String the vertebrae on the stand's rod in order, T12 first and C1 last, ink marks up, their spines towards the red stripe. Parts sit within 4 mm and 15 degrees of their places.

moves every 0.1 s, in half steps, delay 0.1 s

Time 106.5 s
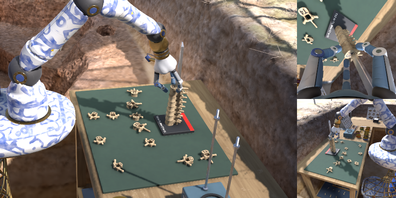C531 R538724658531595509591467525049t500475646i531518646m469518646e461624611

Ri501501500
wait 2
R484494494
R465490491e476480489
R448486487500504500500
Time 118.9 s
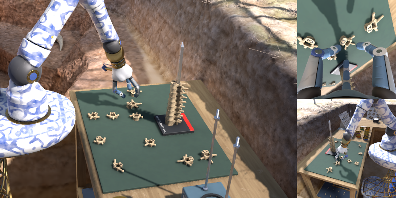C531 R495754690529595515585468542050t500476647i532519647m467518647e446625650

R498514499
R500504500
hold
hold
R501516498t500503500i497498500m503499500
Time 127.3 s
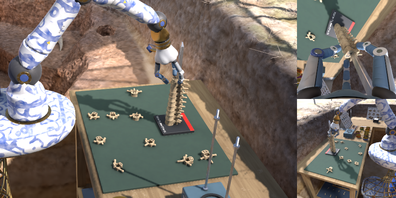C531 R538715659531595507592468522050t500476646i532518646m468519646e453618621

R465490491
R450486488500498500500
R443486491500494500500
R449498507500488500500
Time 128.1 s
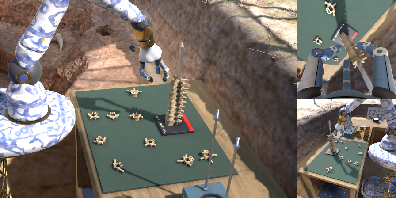C531 R521718666529595514585468542050t500476646i533519647m468519646e446614620

R469566600500424500500
R467568603502422501500
R467568603502422501500
R463566601502422501500
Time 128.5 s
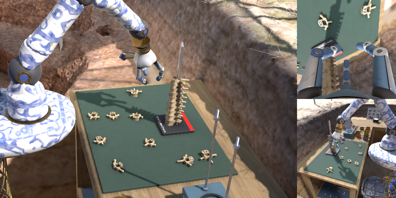C531 R515730685519595526555468577050t500476646i533519647m468519646e456621623

R461564597502426501500
R463556584502440501500e558570525
R465550570502458501500
R475548548503474499500
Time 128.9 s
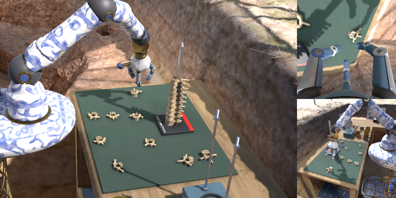C531 R505745707502595532505468595050t500476646i533519647m468519646e473639630

R485546529503488499500
R494536513
R498526503500500500500
R500514500
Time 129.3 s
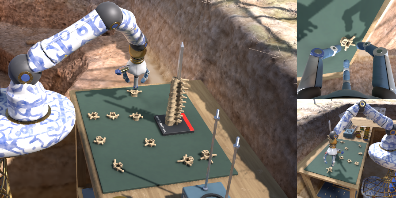C531 R502753713499594533497467594050t500476646i533519647m468519646e475644634

R501506498
hold
hold
hold
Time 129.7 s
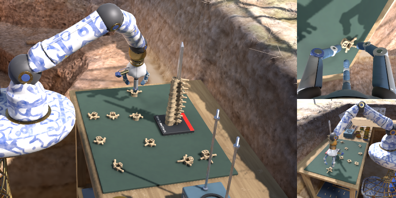C531 R502756713499594533497467594050t500476646i533519647m468519646e476646635

R498514499t500504500i496497500m504498500
R498530499
R500538500t500504500i496497500m504498500
R500538500t500504500i496498500m504498500
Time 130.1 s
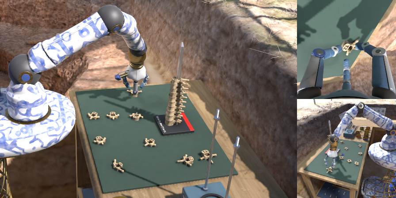C531 R502761713499594533497467594042t500480646i529516647m471517646e477649636

R500530500t500504500i496498500m504498500
R500520500t500504500i496498500m504498500
R500510500t500504500i496498500m504498500
Rt500504500i496498500m504497500
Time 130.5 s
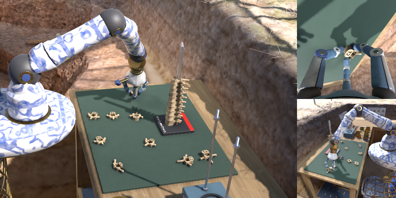C531 R502766713499594533497467594032t500485646i525514647m475514646e478651637

Rt500504500i496498500m504497500
Rt500504500i496498500m504497500
Rt500504500i496498500m504498500
Rt500500501i499500500m501500500
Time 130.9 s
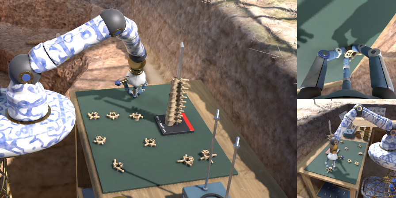C531 R502766713499594533497467594024t500489646i521512647m479512647e478652638

Rt500503498i494496497m506497497
Rt500507495i488493494m512493494
Rt500511493i484491492m515491492
Rm514492493
R500496500t500509496
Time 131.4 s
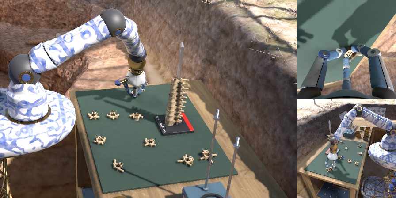C531 R502766713499594533497467594021t500490645i520511646m480511646e478652638

R500482500
R501460498m514493494
R505434489500502500500t500509495i486493494
R512414479500508500500
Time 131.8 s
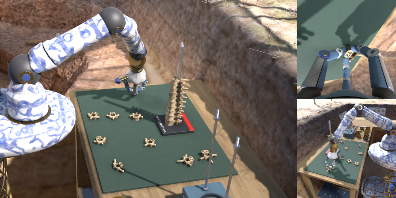C531 R502760713499594533497467594021t500490646i520511646m480511646e476646635

R518398469500518500500
R526390462499530502500
R528388459499540502500
R527388456500548500500
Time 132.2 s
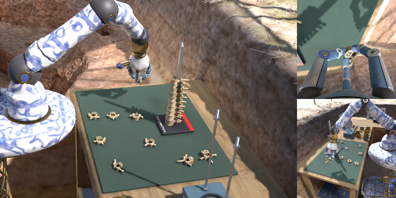C531 R506740707504594533510467594021t500490645i520511646m480511646e470635628

R527390456500550500500
R530390452499552502500
R532392452499550502500
R534392450500550500500
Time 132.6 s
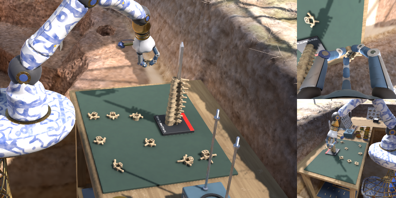C531 R513716697515594529543467584021t500490645i520511646m480511646e456621623

R535394449500550500500
R536396447500550500500
R537400445500550500500
R539402442497550501500
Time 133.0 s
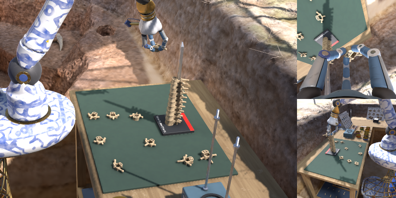C531 R521693685524594523571467562021t500490645i520511646m480511646e444613621

R540406440497546501500
R539416442498540499500
R537430445500530500500
R534448450500520500500
